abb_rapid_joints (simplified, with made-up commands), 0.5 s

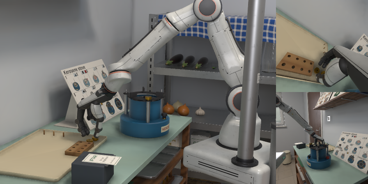R joints -34 17 117 -60 22 64, 573 296 51, 1 -5 -100, 98 20 0, 35, tips 21 39 177, 33 95 179, 9 94 178, -14 57 94, -30 56 84. Torso joints 457. Base. Camera -789 1433 607, 68 -70 -21, -72 -70 2
MoveAbsJ [-34.1,17.4,117.1,-60.1,22.0,64.3], v10, fine, tool0;
g_MoveTo 34.6;
Set_thumb [21.2,38.7,176.5];
Set_index [33.3,94.8,178.5];
Set_middle [8.9,94.4,178.2];
Set_ring [-13.8,56.8,94.3];
Set_little [-30.3,55.6,84.3];
Set_torso [457.3];
Set_base [0.0,0.0,0.0];

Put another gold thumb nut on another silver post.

MoveAbsJ [-34.8,20.5,116.8,-67.5,21.3,72.7], v60, fine, tool0;
g_MoveTo 35.2;
Set_thumb [20.6,38.8,176.6];
Set_index [33.3,95.3,178.3];
Set_middle [8.9,94.5,178.2];
Set_little [-29.9,55.7,84.2];
Set_base [0.1,-0.1,0.0];
